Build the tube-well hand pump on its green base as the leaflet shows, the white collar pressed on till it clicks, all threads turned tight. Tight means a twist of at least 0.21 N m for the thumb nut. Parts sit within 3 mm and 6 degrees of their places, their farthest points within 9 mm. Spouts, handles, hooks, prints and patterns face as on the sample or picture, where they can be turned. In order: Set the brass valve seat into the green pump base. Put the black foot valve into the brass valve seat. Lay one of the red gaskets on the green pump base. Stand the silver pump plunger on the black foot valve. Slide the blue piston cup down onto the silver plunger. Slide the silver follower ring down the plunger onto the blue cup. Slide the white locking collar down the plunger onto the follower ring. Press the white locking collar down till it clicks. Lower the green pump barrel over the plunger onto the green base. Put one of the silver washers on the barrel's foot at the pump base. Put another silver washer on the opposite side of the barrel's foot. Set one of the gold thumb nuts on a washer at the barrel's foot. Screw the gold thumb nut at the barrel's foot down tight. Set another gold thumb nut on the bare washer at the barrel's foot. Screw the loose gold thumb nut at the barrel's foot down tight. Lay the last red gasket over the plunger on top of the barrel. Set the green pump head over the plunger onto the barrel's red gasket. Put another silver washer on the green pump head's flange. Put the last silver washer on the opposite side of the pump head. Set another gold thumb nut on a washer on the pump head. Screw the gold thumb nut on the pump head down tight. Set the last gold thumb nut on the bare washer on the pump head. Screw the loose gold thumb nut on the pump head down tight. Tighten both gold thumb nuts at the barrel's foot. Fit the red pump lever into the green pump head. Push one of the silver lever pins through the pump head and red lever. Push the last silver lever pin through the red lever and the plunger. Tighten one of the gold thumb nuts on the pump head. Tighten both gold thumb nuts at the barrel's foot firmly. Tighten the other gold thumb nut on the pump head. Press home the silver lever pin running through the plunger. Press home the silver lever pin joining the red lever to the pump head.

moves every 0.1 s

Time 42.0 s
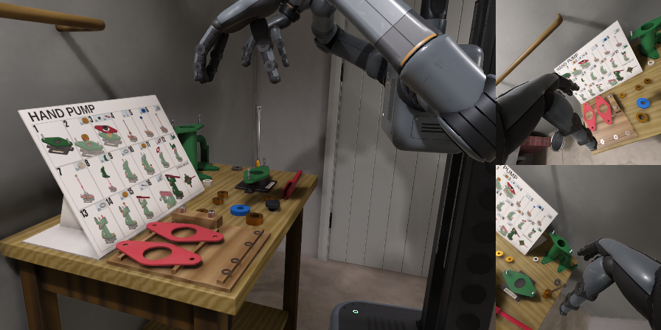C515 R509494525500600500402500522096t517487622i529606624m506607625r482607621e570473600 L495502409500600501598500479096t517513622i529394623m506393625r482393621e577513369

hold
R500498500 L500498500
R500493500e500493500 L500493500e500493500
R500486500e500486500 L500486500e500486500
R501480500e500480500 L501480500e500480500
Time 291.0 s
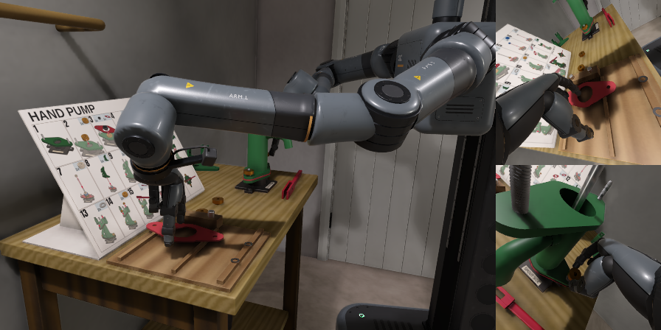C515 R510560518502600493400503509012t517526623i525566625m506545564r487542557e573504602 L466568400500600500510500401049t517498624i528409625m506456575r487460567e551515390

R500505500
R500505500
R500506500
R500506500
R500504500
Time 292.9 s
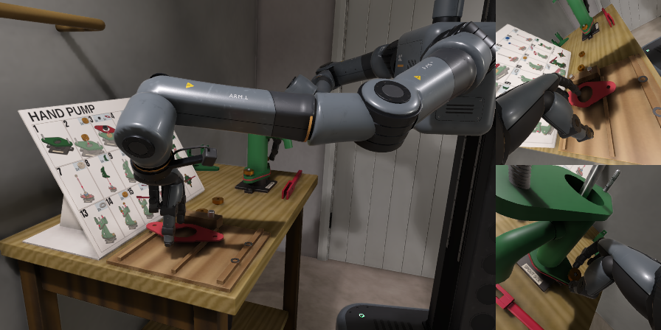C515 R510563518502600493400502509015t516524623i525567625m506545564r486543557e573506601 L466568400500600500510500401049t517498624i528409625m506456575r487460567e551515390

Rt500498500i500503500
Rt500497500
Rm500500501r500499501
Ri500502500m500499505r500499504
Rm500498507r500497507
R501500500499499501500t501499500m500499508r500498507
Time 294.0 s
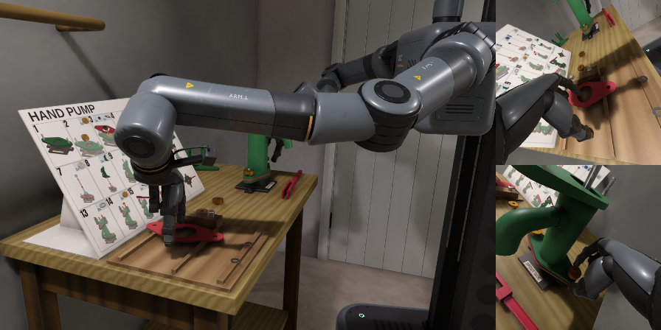C515 R510564519489599489401489496020t517521623i526571625m506544574r487540566e581507606 L466568400500600500510500401049t517498624i528409625m506456575r487460567e551515390

R504503503497491509500
R503502502498494505500
R501501501499498502500
hold
Ri500497500
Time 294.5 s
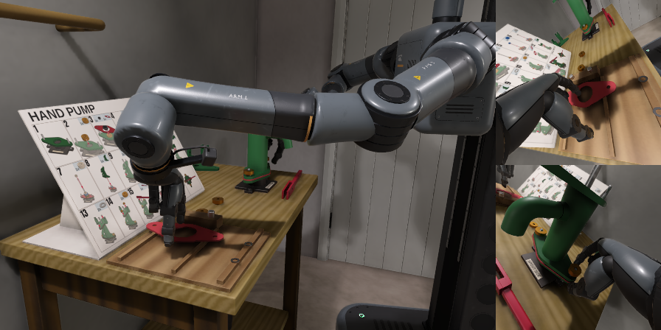C515 R511565520481597485403480488021t517521623i526574625m506544575r487540567e586507609 L466568400500600500510500401049t517498624i528409625m506456575r487460567e551515390

R502501502
R508501510i500496500
R514500518
R519500515i499492499
R521500506i499489498
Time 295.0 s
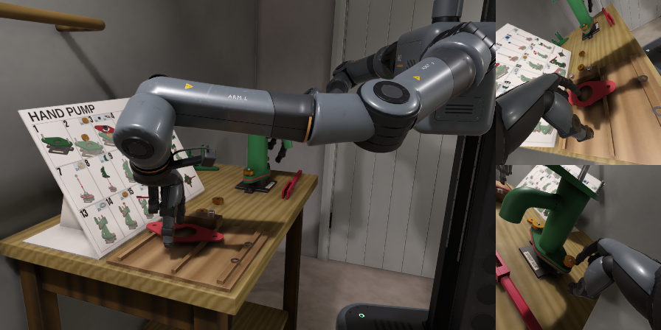C515 R516565525481597486403480488023t517521623i526577626m506544575r487540567e593505612 L466568400500600500510500401049t517498624i528409625m506456575r487460567e551515390

R517500492i499490498e501500500
R508500482i500496499
R498500477i500502500
R490500478i501505501
R484500485i501509502
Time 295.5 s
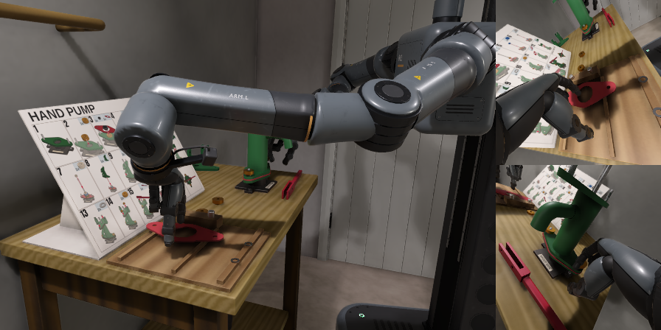C515 R519565517482597485403480488017t517521623i525564623m506544575r487540567e588509609 L466568400500600500510500401049t517498624i528409625m506456575r487460567e551515390

R481501495i501510502
R485501508i501509501
R492500518
R502499523i500499500
R510500523
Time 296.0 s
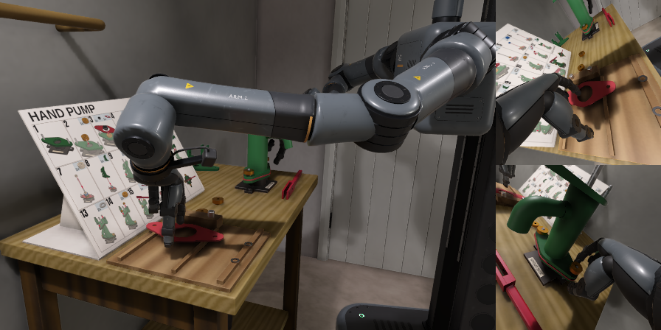C515 R513565521482597485403480488025t517521623i527580625m506544575r487540567e589507610 L466568400500600500510500401049t517498624i528409625m506456575r487460567e551515390

R516500516i499491499
R519500506i499488499
R516500492i499488499e501501500
R510500481i499492499
R499500476
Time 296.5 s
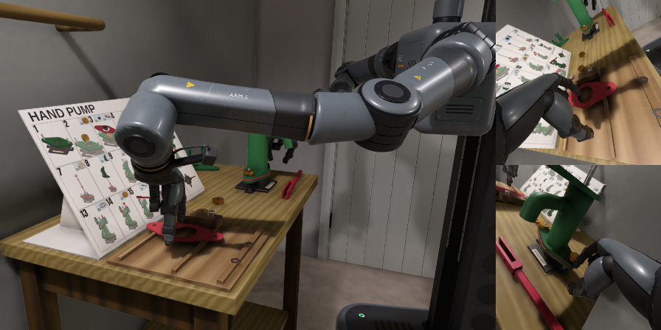C515 R520565522481597485403480488018t517521623i525567624m506544575r487540567e593506612 L466568400500600500510500400049t517498624i528409625m506456575r487460567e550515390

R491500477
R484500485i501505501
R482501495i501507502
R485501508i501509502
R491500518i501508501
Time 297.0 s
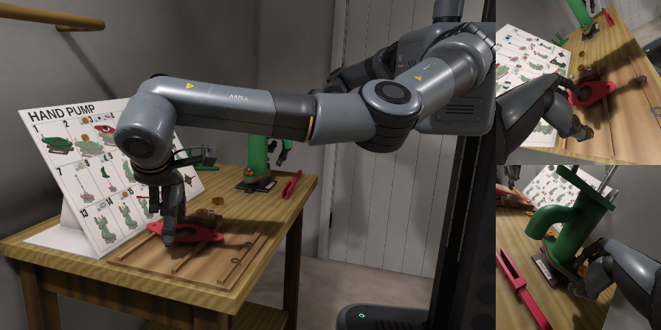C515 R514565515482597485403480487018t517521623i525566624m506544575r487540567e585510608 L466568400500600500510500401049t517498624i528409625m506456575r487460567e551515390

R500501525i501506501
R509501526e521483513
R516500519i500494499 L500499502
R519500508i499489499
R516500493i499488498
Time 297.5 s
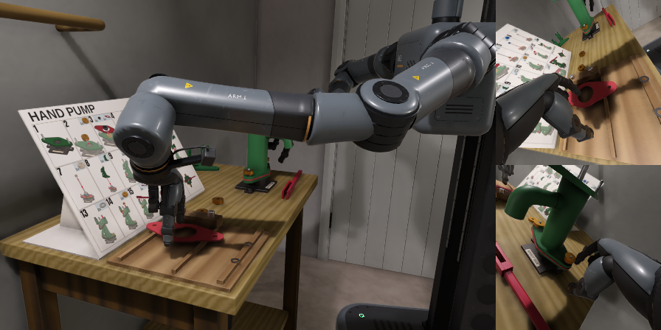C515 R518566526481597485403480488023t517521623i526577625m506544575r487540567e594504613 L465568401500600500510500400049t517498624i528409625m506456575r487460567e550515390

R510500481i499491499 L501500498
R500500474i500495499
R491500475i500500501 L500500498
R484501483i501504501 L500500499
R482501494i501507502
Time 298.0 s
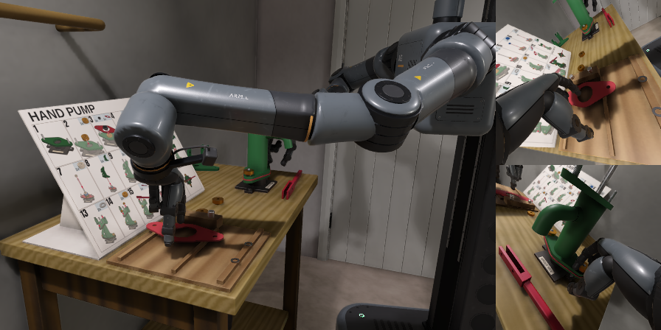C515 R517565515482597485403480488017t517521623i525564624m506544575r487540567e587511608 L466568400500600500510500401049t517498624i528409625m506456575r487460567e551515390

R485501508i501508501
R492500519i501506501e508487507 L500500502
R502500524e516482512
R510500525e522484513
R517501518i500493499 L500499501
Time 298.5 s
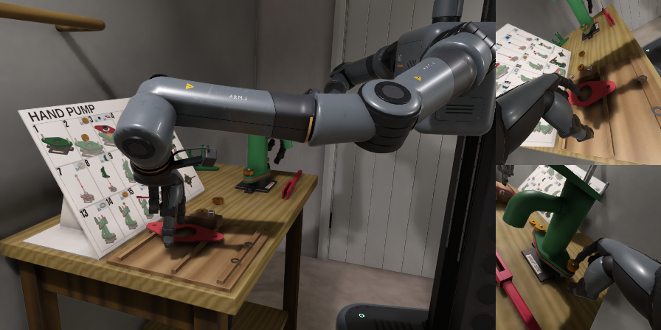C515 R514566523481597486403480488025t517521623i527581626m506544575r487540567e591506611 L466568400500600500510500401049t517498624i528409625m506456575r487460567e551515390

R520500507i499490499
R517499492i499490498
R509499480i500494499 L501500499
R499501476i500499500
R491501477i500504501
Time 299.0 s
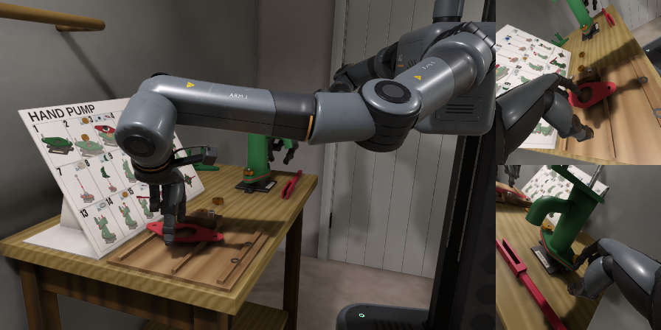C515 R520565519481597485403479488017t517521623i525565623m506544575r487540567e591509611 L466568400500600500510500400049t517498624i528409625m506456575r487460567e551515390

R484501484i501507502 L500501499
R481501494i501509502
R485501509i501508501e497492501 L499500500
R491500517
R497499513i500501500
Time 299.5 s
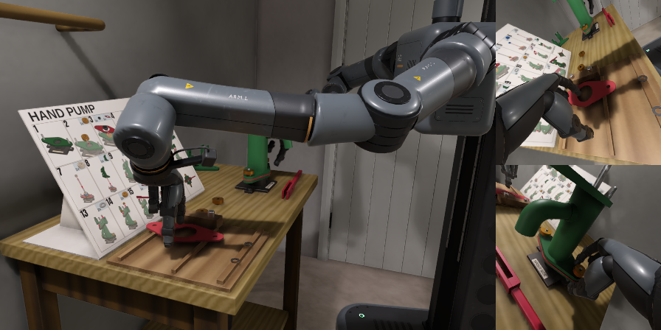C515 R513566518482597485403480487023t517521623i526576625m506544575r487540567e586509609 L466568400500600500510500401049t517498624i528409625m506456575r487460567e551515390

Ri500497500
Ri500495499
R501500501i500493499 L500500501
R502500503i499493499 L500500501
R506500512i499492499
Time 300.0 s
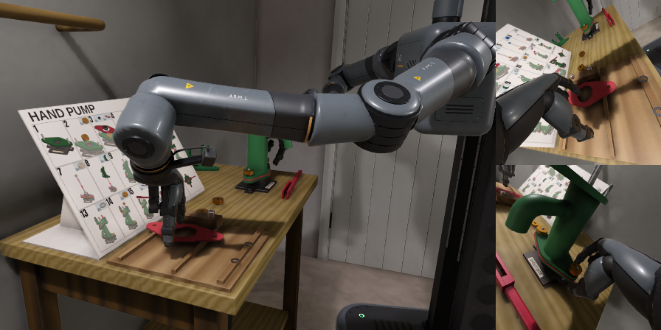C515 R512566519482597485403480487023t517521623i526576625m506544575r487540567e587508609 L466568400500600500510500401049t517498624i528409625m506456575r487460567e551515390

R512500519i499491499 L501499500
R518500516i499489499
R521499505i499488498
R516499492i499492498
R508500483i500501500
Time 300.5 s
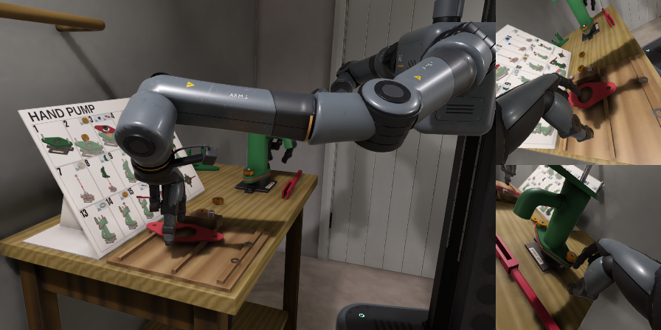C515 R520565524481597485403479488018t517521623i525566624m506544575r487540567e595505613 L466568400500600500510500400049t517498624i528409625m506456575r487460567e551515390

R498501478i501505501
R490500478 L500500499
R485500485i501508501e479508488 L500500500
R481500495i501510502e486501493
R484501508i501510502e498494501
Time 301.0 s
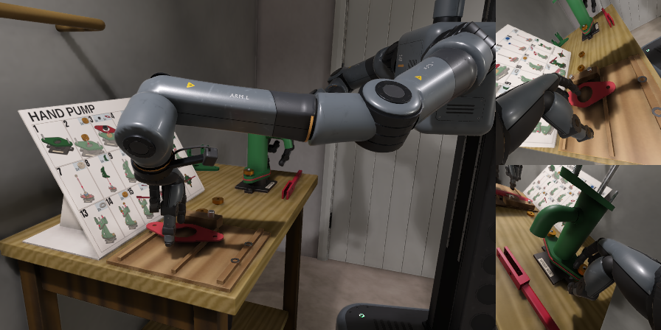C515 R515565515482597485403480487019t517521623i525568624m506544575r487540567e586511608 L466568400500600500510500401049t517498624i528409625m506456575r487460567e551515390

R491501519
R501501525i501504500
R509501525i500499500
R515500518i500493499 L500499501
R519500507i499489499
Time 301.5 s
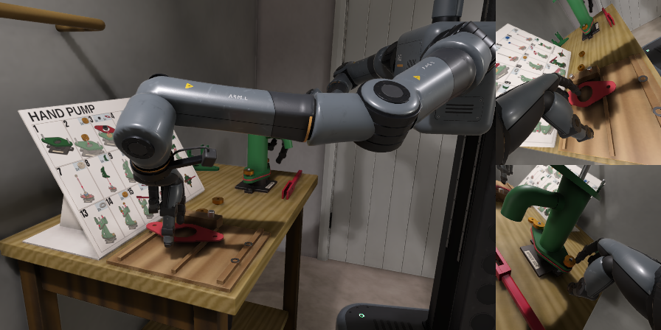C515 R516566525482597485403480488025t517521623i527580626m506544575r487540567e594505612 L466568400500600500510500401049t517498624i528409625m506456575r487460567e551515390

R516499493i499490499
R510500483i499492499 L501500499
R504500486i500497500
hold
Ri500502501 L500500499
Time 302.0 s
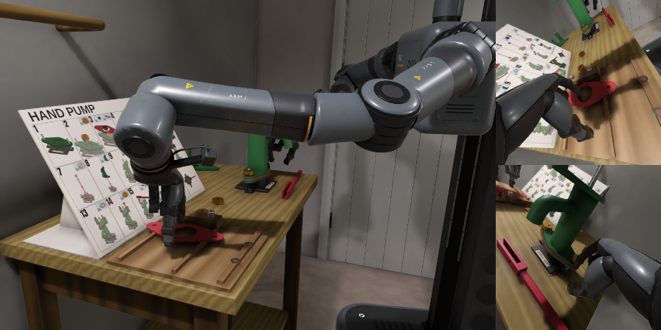C515 R521566521482597485403480488019t517521623i525568624m506544575r487540567e593508611 L466568400500600500510500400049t517498624i528409625m506456575r487460567e551515390

Ri500503501 L500499500
Ri500503501
R499500498i500503500
R498500496i501504500
R497500494
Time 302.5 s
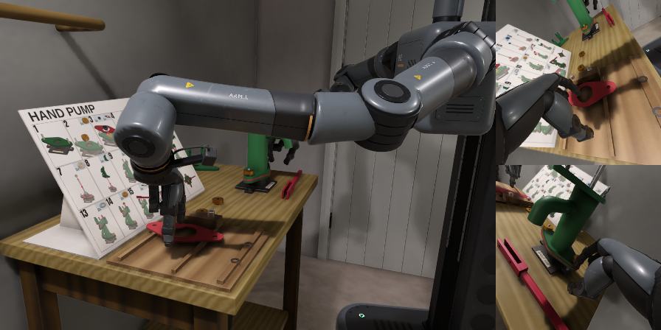C515 R520566520482597485403480488019t517521623i525568624m506544575r487540567e593509611 L466568400500600500510500401049t517498624i528409625m506456575r487460567e550515390

R497500493i501506501
R496501493i501508501e492502497
R495501494i501509501
R495501495i501511502
R495501496
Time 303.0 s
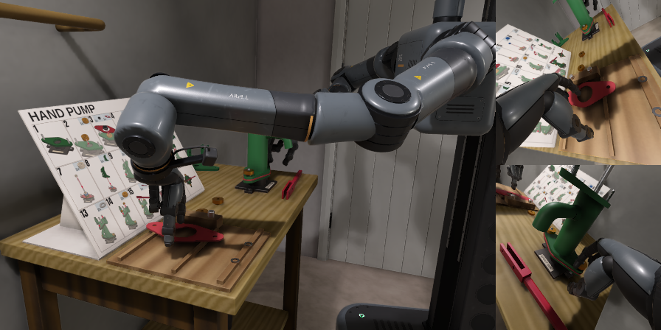C515 R519565517481597485403480487019t517521623i525568624m506544575r487540567e589510609 L466568400500600500510500401049t517498624i528409625m506456575r487460567e551515390

R494501497i501510501
R493501498i501510501
R493501498
R493501499
R494500499i500499500
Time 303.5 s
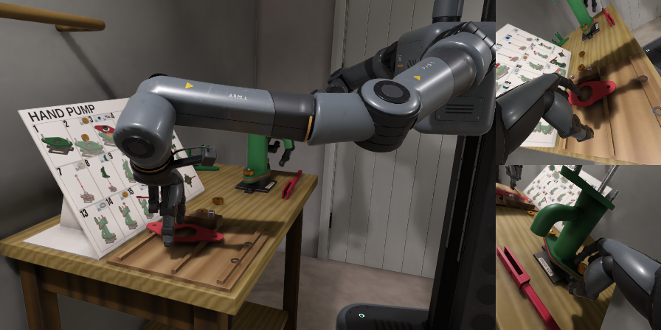C515 R516566515482597485403480488024t517521623i526579626m506544575r487540567e586511608 L466568400500600500510500401049t517498624i528409625m506456575r487460567e551515390

R495500500i500494499
R495500501i500493499
R495500502
R496500504i500497500
R497500506i500497500
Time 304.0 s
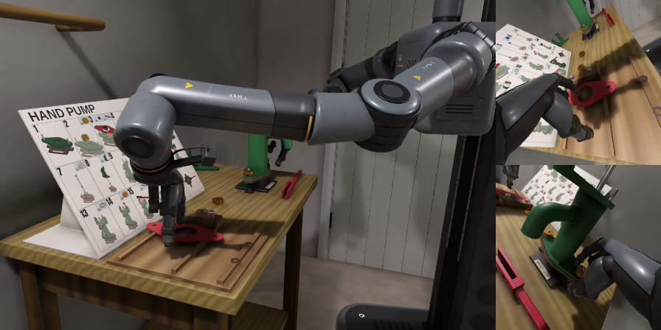C515 R514566516482597485403480488021t517521623i526573625m506544575r487540567e586511608 L466568400500600500510500401049t517498624i528409625m506456575r487460567e550515390

R498500506
R499500507
R500500508
R500500509i500495499
R501500510
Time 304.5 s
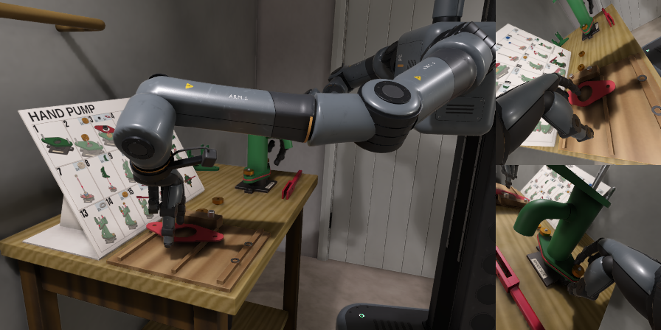C515 R513565518482597485403480487023t517521623i526576626m506544575r487540567e587510609 L466568399500600500510500401049t517498624i528409625m506456575r487460567e551515390

R502501511i499492499 L500499502
R500500499 L501499501 B500500500
Ri499488498
R501500499500500500500i499488498
hold
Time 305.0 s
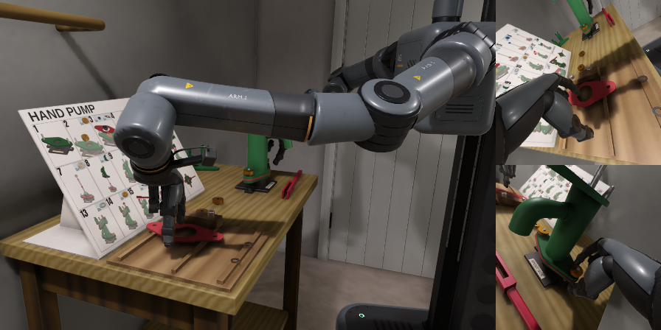C515 R512565518482597485403480487022t517521623i526575625m506544575r487540567e587510608 L466568400500600500510500401049t517498624i528409625m506456575r487460567e551515390

Ri499489498
hold
R500501500500500499500i500494499
R496501499498498496500t500504500i499492499m500500498r500500499
R494500499497495493500t500507499i499491498m500500497r500500497
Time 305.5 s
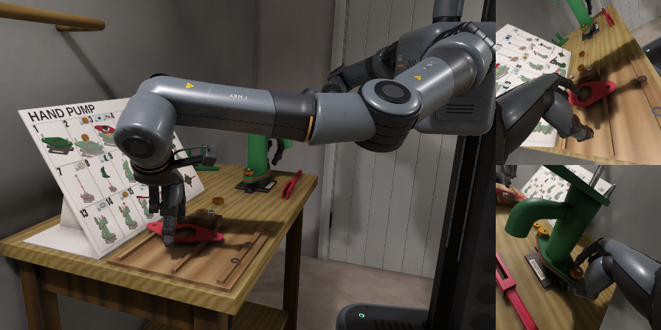C515 R511566518486598483403483485018t517522623i526570625m506544574r487540566e586509608 L466568400500600500510500401049t517498624i528409625m506456575r487460567e551515390

R495500500495493491500
R496499501494491489500t500498500i500502500m500500502r500500501
R497499501494491489500t500496501
R498499501494491489500t500495501i501505501
R498499501494491489500t500498501i500502501
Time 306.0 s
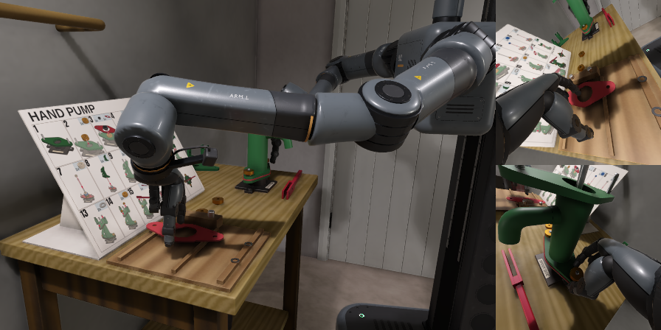C515 R510565518508596472404500471019t517522624i526571625m506544575r487540566e584500609 L466568400500600500510500401049t517498624i528409625m506456575r487460567e551515390

R497499502495492490500
R497500501495492490500
R498500501495493491500
R499500500
hold
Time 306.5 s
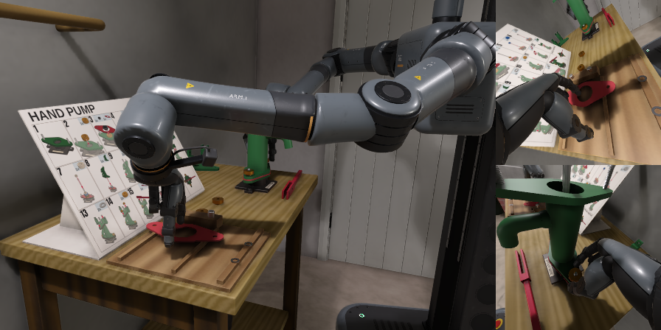C515 R509565518523591467409509461020t517522624i526571625m506544575r487540566e580493608 L466568400500600500510500401049t517498624i528409625m506456575r487460567e551515390

hold
Rt500504500i500497500
Rt500507500i499494500
Ri499493500
Rt500506500i499493500
Rt500502499i500497499
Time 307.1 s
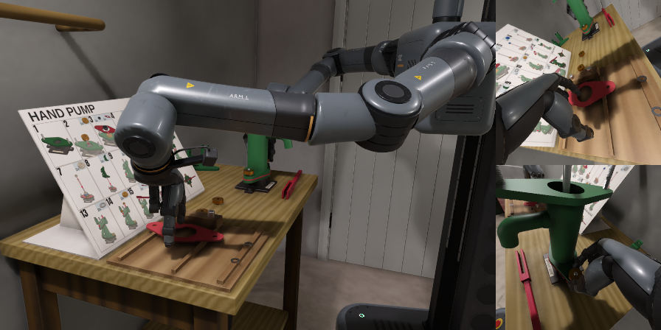C515 R509564518523591467409509461012t517527624i525566626m506544575r487540566e579493608 L466568400500600500510500401049t517498624i528409625m506456575r487460567e551515390

Rt502517495i499484494m500500498r500500499
Rt504533487i498469485m500500497r500500497
Rt506544478i496458475
Rm500500497r500500497
Rm500500497r500500497
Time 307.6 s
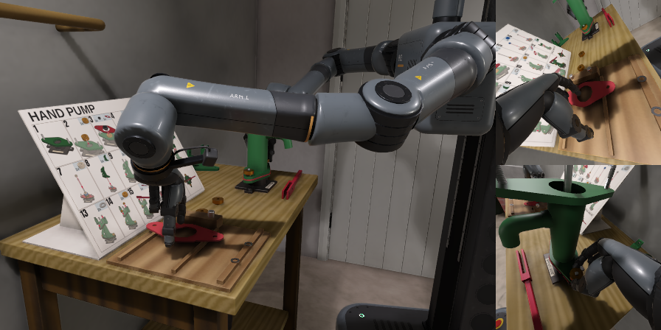C515 R509565518524591467409509461007t512530623i525564625m506544571r487540563e579493608 L466568400500600500510500401049t517498624i528409625m506456575r487460567e551515390

Rm500500497
Rt512541479m500500497r500500497
hold
Ri497458475m500500497r500500497
R499500502500506500500
R500500503500514500500m500500497r500501498
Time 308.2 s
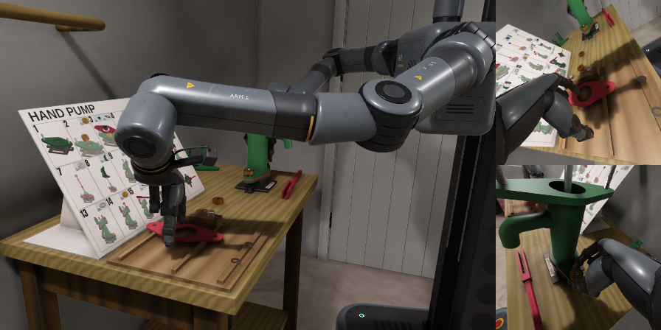C515 R509565518524591467408510461007t512531623i525564625m506544567r487541559e580493608 L466568400500600500510500401049t517498624i528409625m506456575r487460567e551515390

R500500503500518500500e509509504
R500500503500519500500
R501501503500519501500t515539480i497458474m500501498r500501499
R501501503500519501500
R501501503500519500500
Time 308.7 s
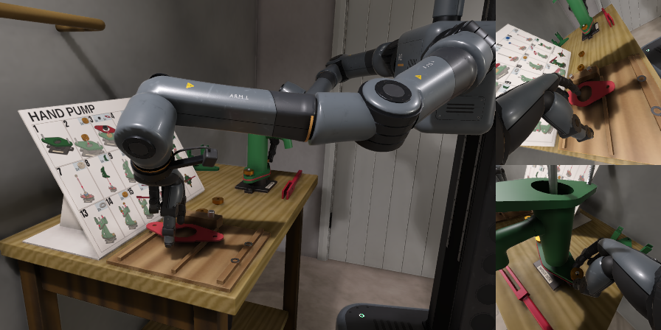C515 R510565518511592461401510495006t511532622i525565625m506545564r487542557e584500609 L466568399500600500510500401049t517498624i528409625m506456575r487460567e551515390

R501500503500519500500e501510499
R501500503500519501500
R502500502500520501500t516539479r500501500
R502500502500520500500
R502500503500519500500
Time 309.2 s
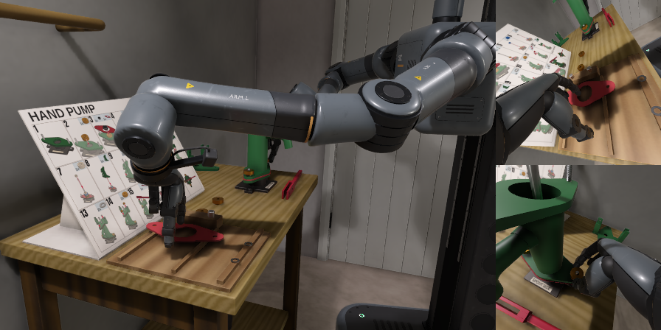C515 R510565518497591459404509528007t512532622i525565625m506545563r486543557e583507608 L466568399500600500510500401049t517498624i528409625m506456575r487460567e551515390

R502500502500519501500
R502500502500519501500
R502500502500516500500
R501500503500511500500e494504495
R501500503500508500500
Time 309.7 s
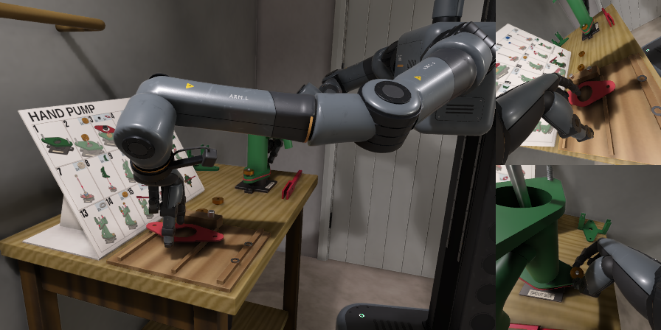C515 R511565517486591461415509552006t512533622i525566625m506545563r486543557e580512604 L466568400500600500510500401049t517498624i528409625m506456575r487460567e551515390

R501500503501508500500t517538480i497456474
R501500503501508500500
R502500503500508500500
R502500503500508500500
R502500502500508500500
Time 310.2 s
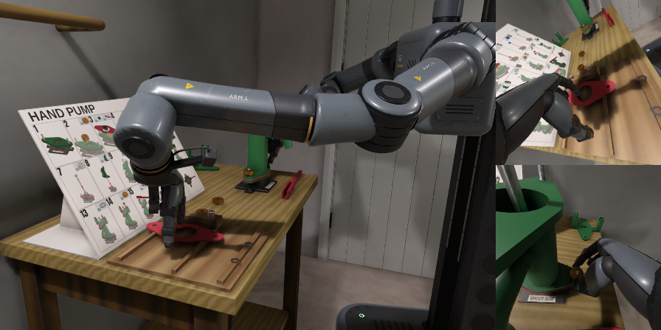C515 R511565517481591463422509562006t512533622i525566625m506545563r486543557e578515602 L466568400500600500510500401049t517498624i528409625m506456575r487460567e551515390

R502500502500508500500
R502500502500508499500t517538480i497455473
R502500502501507499500
R502500502501507500500
R502500502500506500500
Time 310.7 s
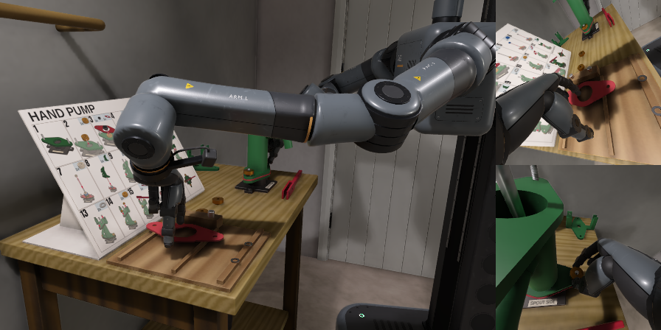C515 R511565517477591466428508569007t513533622i525566625m506545563r486543557e576517599 L466568400500600500510500401049t517498624i528409625m506456575r487460567e551515390

Rt518539479i498455472
R501500501500500500500
hold
hold
hold
hold
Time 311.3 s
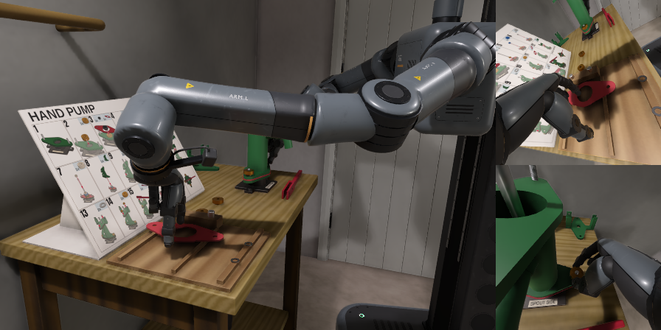C515 R511565517477591466428508569007t513532622i525566625m506545563r486543557e576518599 L466568400500600500510500401049t517498624i528409625m506456575r487460567e551515390

Rt516535483i498458476
Rt509517495i498479493
Rt500499500i500501500
hold
R501500500t500499500i500502500
Rt501498500i500501500
Rt501496500i500502500
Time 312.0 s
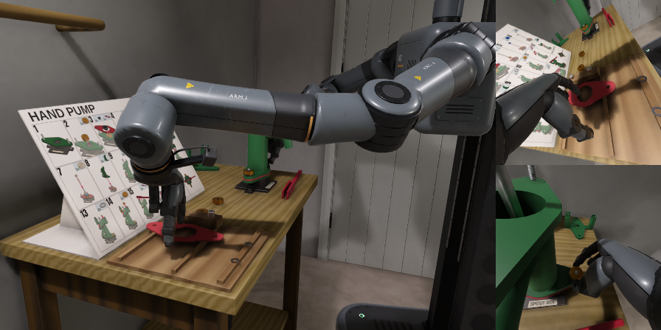C515 R511565517477591466429508570011t512530622i526570626m506545563r486543557e576518599 L466568400500600500510500401049t517498624i528409625m506456575r487460567e551515390

Rt503488500i501507499m500499505r500498504
Rt503490501i501507499m500500506r500499505
Rt503493501i500504499m500500506r500499505
Rt502498501i500499500m500500506r500499505
Ri500497500m500500505r500499505
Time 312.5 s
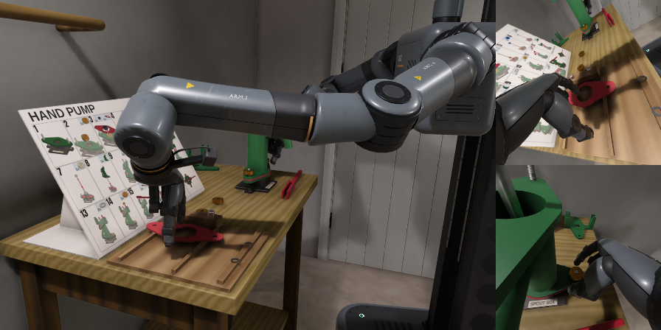C515 R511565517477591466430508570024t516519623i526575625m506544571r487541563e576518599 L466568400500600500510500401049t517498624i528409625m506456575r487460567e551515390

Rm500499504r500499504
hold
Rm500500501
Rm500500501
hold
R500495500
R500489500
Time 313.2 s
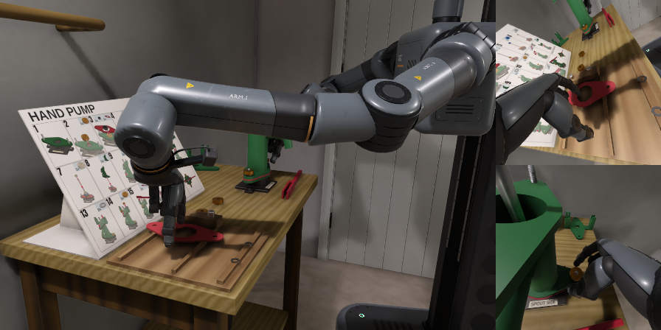C515 R511563517477591466429508570023t516519624i526573625m506544575r487540566e576518599 L466568400500600500510500401049t517498624i528409625m506456575r487460567e551515390

R500486500
R500486500
R500490500
R500495500
hold
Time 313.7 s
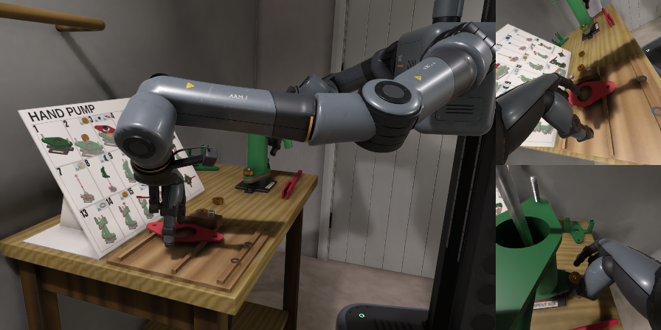C515 R511558517477591466430509570023t516519624i526573625m506544575r487540566e575516599 L466568400500600500510500401049t517498624i528409625m506456575r487460567e551515390

hold
R492493509500494501500 L500508499t500501500i500499500
R484485518499488502500 L500516498500501500500t500504500i500496500
R481479524498484503500e523467525 L500517498
R482475525498482503500 L499512497
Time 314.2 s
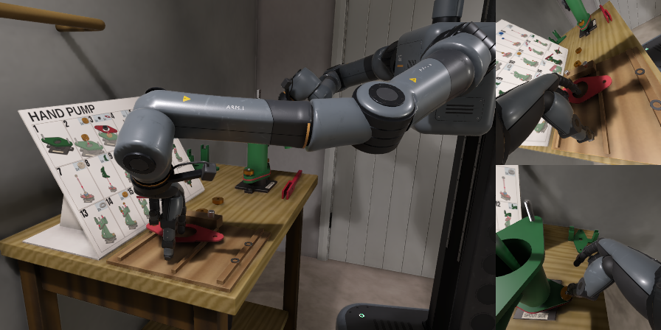C515 R506553523480590462420508559023t516519624i526573625m506544575r487540566e581508606 L466573399501600500509500400054t517501624i528406625m506456575r487460567e550516392

R486472523499481503500 L497506493
R489472521499481503500 L496502489
R491473519498481503500 L496500488
R492474518498481503500 L496500489
R493475518499481503500 L497499491
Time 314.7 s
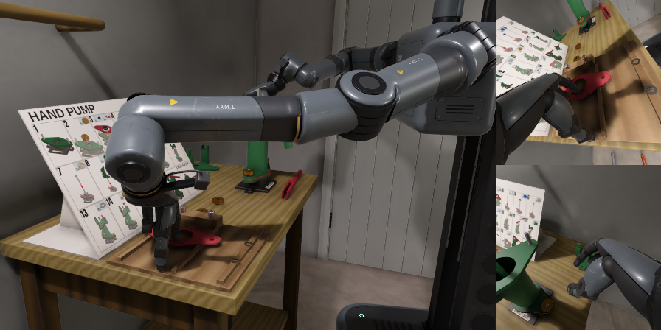C515 R500537535492588453403504524023t516519624i526573625m506544575r487540566e594491614 L464575393500600500509500400055t517502624i528406625m506456575r487460567e544512397

R493476518499481503500 L498496495
R494478516499483503500 L500489502
R495482513499486502500 L501482509
R498490507499492501500 L503486519
L504494528
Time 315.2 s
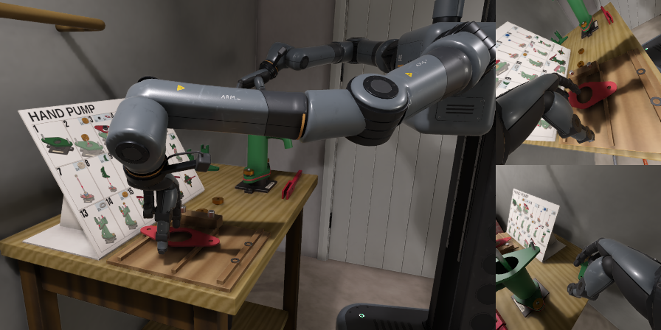C515 R498528542500587451400500501023t516519624i526573625m506544575r487540566e599482615 L464569399500600499509499400055t517502624i528406625m506456575r487460567e547514394

R500501501500499500500 L503498531
L502498530
L502499519
hold
hold
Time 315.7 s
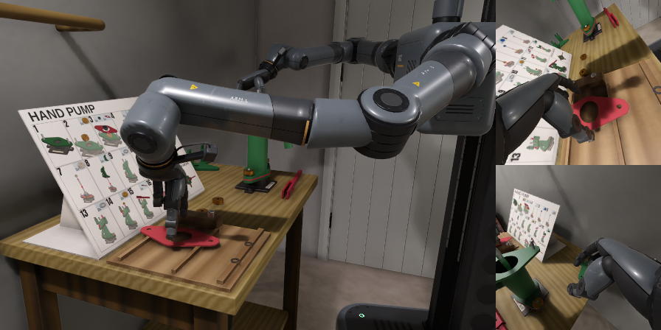C515 R497528542500587451400500500023t516519624i526573625m506544575r487540566e599482615 L465569408500600500509500400055t517502624i528406625m506456575r487460567e551518391

hold
hold
hold
L501507501500499500500
L501514501
L501515501
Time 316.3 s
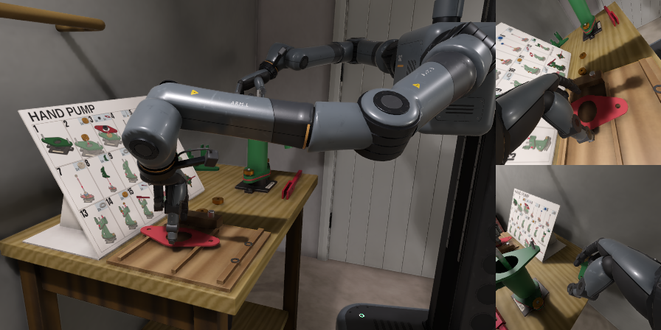C515 R497528542500587451400500500023t516519624i526573625m506544575r487540566e599482615 L466572409501600500510500401055t517502624i528406625m506456575r487460567e551519392

L500512500
L500507500
hold
hold
hold
L500502500
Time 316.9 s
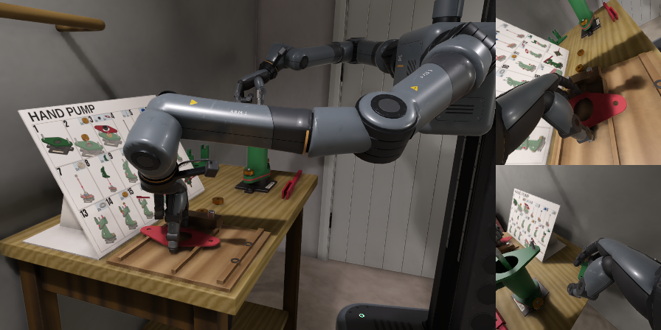C515 R497528542500587451400500500023t516519624i526573625m506544575r487540566e599482615 L466575409500600500510500401055t517502624i528406625m506456575r487460567e551520392

L500503500
L500504500
L500503500
L500500500
hold
